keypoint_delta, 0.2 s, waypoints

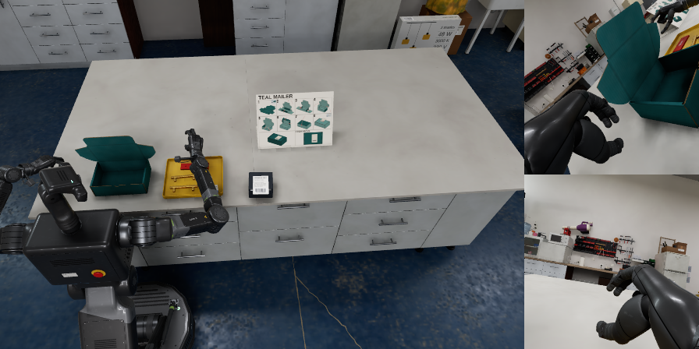R -385 1314 1354, -47 53 70, 17 -73 67, 51, tips 15 14 124, 24 80 125, 6 79 125, -10 40 66, -21 39 60. L -960 1313 1142, 25 91 34, -53 43 -73, 24, tips 15 -27 124, 24 -66 125, 6 -66 125, -10 -40 66, -21 -39 60. Base. Camera 1466, 0 76 65, 100 0 0

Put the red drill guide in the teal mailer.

R484532540552555424552597456t500500500i500500500m500500500r501500500l500500500 L501499499500498504496502497t500499499i500500500m500500500r500500501l500500500 B500500500
